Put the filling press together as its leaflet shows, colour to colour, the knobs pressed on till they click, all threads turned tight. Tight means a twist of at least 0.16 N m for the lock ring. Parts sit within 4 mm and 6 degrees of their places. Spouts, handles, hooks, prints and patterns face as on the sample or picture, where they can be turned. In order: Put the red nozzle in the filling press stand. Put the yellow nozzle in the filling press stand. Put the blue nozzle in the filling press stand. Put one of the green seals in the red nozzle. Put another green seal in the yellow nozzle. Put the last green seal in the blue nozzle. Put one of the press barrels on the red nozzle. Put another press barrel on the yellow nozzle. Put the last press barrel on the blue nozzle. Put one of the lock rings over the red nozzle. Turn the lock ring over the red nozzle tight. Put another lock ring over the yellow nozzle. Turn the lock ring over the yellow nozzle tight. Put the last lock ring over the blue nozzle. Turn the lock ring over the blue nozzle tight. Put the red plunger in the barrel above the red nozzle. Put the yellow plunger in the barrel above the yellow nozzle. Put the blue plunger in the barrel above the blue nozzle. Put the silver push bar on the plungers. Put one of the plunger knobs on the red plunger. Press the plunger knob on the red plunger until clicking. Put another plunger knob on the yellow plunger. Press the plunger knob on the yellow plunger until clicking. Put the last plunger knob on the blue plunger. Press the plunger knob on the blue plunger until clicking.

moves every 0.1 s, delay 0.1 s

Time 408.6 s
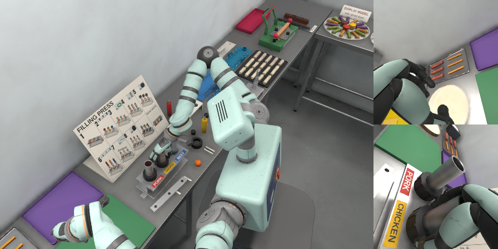C549 R476771439499600500409499459049t513510604i520571605m506572605e525691510 L424717332500600500599500489021t514484590i514438592m505463563e504690285

R499500501499551501500
R500500501499552501500t500513499
R501499501499552501500i499492500m500493499
R501499501500552500500t500513499i499493500m500494499
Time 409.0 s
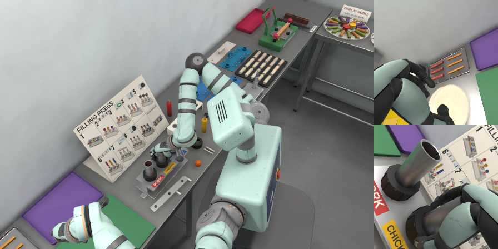C549 R476771439498600501406498533049t513509604i520570605m505571605e513690497 L423717332500600500599500489021t514484590i514438592m505463563e504690285

R502500501500552500500t500512499
R502500501500551501500i499494500
R502500501500550501500
R503500501500550500500t500513499i499493500
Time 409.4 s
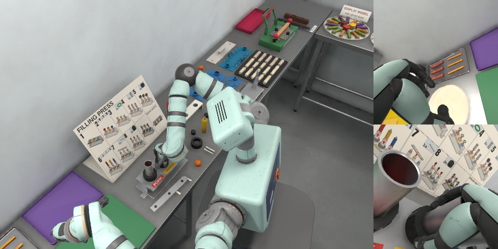C549 R475771439499600503455497589049t513509605i520570605m505571605e503691480 L423717332500600500599500489021t514484590i514438592m505463563e504690285

R503500501499551500500i499492499m500493499
R503500500499551501500t499514498
R503500500500550501500e491525500
R503500500500550500500
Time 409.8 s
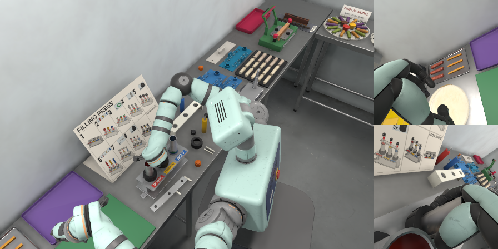C549 R475771439501600503529497596049t514509605i521570605m506571605e499697474 L423717332500600500599500489021t514484590i514438592m505463563e504690285

R503500500499550500500
R503500499500550501500t499512499i499493500m500494499
R503500499500551501500t498511499m500495499
R502500499499551501500t498510499i499494499
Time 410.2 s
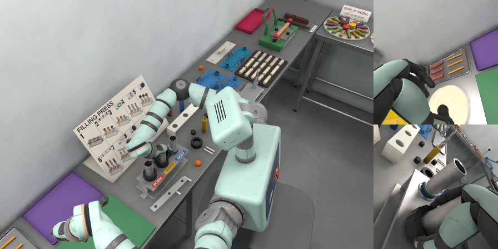C549 R476771439502600502587497550049t514509604i521570605m506571605e497708479 L423717332500600500599500489021t514484590i514438592m505463563e504690285

R502500499499551500500t498512499e508545529
R502500499500551500500t498513499i498493499m499494499
R502500499500549500500
R502500499500542500500
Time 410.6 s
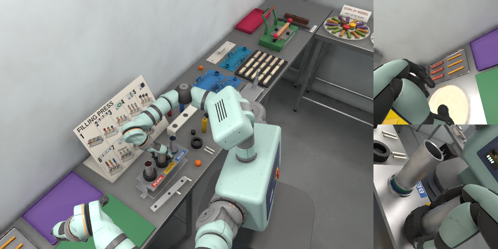C549 R476771439503600500597497477049t514508605i521569605m506570605e501725491 L423717332500600500599500489021t514484590i514438592m505463563e505689285

R501500499500533500500t499515499
R501500499500519500500t499516498
R500499499499507500500
R500499499
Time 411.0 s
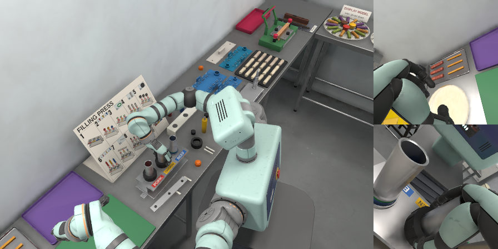C549 R476771440503600499581497442049t513507605i520568605m505569605e506737499 L424717332500600500599500489021t514484590i514438592m505463563e504689285

R500499499500501501500
hold
Rt499514499i499495500m500496500
R501499500500500500500t498513499
hold
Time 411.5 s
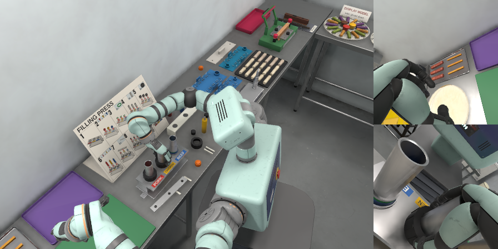C549 R476771440502600499581497441049t513508604i521569605m505570605e507738499 L424717332500600500599500489021t514484590i514438592m505463563e504689285

Rm500496499
Rt499513499
Rt499511499i499496500m500497499
R500499499500502501500t500505500i500498500m500499500
R500499499500504501500t500499500i500501500m500501500
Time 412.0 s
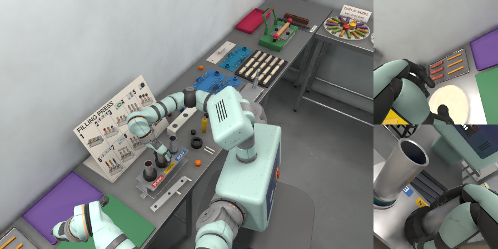C549 R476771440503600499581497441049t513507604i520569605m506570605e507738499 L423717332500600500599500489021t514484590i514438592m505463563e504689285

R500500499500504500500i500501500m500501500
R500500500500501500500t499499500i500502500m500502500
R500500500500490500500t499498500i500502500m500503500
R501500501500477500500t499496500i500505500m500505500
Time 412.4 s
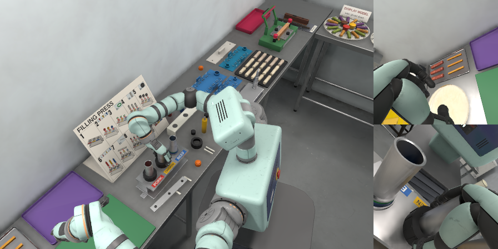C549 R476771439502600499580497441054t514505605i521571606m506572605e507738500 L424717332500600500599500489021t514484590i514438592m505463563e504690285

R501500501500464501500t499496500i499505500
R500499500500454501500t500498500
R500499500500449501500t500501500
R501499500500448500500t500501500
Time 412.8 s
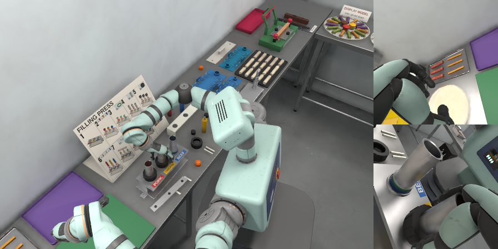C549 R476771439503600500600497495062t513501605i520576606m506576605e501725491 L423717332500600500599500489021t514484590i514438592m505463563e504690285

R502499501500448500500
R501500502500448500500
R501500501500448500500e499473478
R501499500500448500500
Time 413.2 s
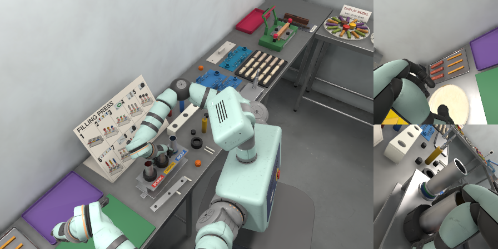C549 R476771439502600502573497568061t513502605i520576606m506576605e497707478 L424717332500600500599500489021t514484590i514438592m505463563e504690285

R501499500499448500500
R501500501499448500500
R501500501500448500500e508483505
R501499500500449500500
